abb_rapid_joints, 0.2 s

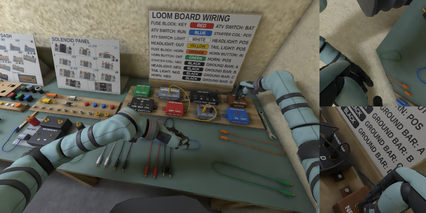R joints 40 50 -5 65 82 -77 7, 603 -451 73, 3 6 -100, 99 17 4, 0, tips 7 29 104, 14 45 106, 5 37 53. L joints 47 31 -50 124 83 -56 -65, 343 -96 148, 55 -66 -52, 77 64 0, 12, tips 14 -22 90, 14 -57 91, 5 -37 63. Torso joints 278. Base. Head -3 43. Camera 121 -4 544, 67 -4 -74, -5 -100 0
T_ROB_R: MoveAbsJ [39.5,50.3,-4.9,65.1,82.0,-76.9,7.2], vmax, fine, tool0;
T_ROB_R: g_MoveTo 0.0;
T_ROB_R: Set_thumb [6.8,29.0,103.8];
T_ROB_R: Set_index [13.6,45.5,105.5];
T_ROB_R: Set_middle [5.4,37.4,52.6];
T_ROB_L: MoveAbsJ [47.1,30.6,-50.5,123.8,82.9,-56.3,-65.1], vmax, fine, tool0;
T_ROB_L: g_MoveTo 12.0;
T_ROB_L: Set_thumb [14.4,-22.2,90.4];
T_ROB_L: Set_index [14.3,-56.9,91.3];
T_ROB_L: Set_middle [4.8,-36.9,62.7];
Set_torso [277.7];
Set_base [0.0,0.0,0.0];
Set_head [-3.0,42.9];

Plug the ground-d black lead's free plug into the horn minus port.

T_ROB_R: MoveAbsJ [39.7,50.3,-4.9,64.6,82.1,-77.0,6.8], vmax, fine, tool0;
T_ROB_R: Set_thumb [13.8,45.0,98.8];
T_ROB_R: Set_index [16.6,29.4,98.5];
T_ROB_R: Set_middle [5.4,37.4,53.6];
T_ROB_L: MoveAbsJ [47.2,30.6,-50.5,123.7,82.9,-56.4,-65.1], vmax, fine, tool0;
T_ROB_L: g_MoveTo 12.2;
T_ROB_L: Set_thumb [14.5,-22.2,90.4];
T_ROB_L: Set_index [13.9,-57.3,91.3];
T_ROB_L: Set_middle [4.7,-36.9,63.2];
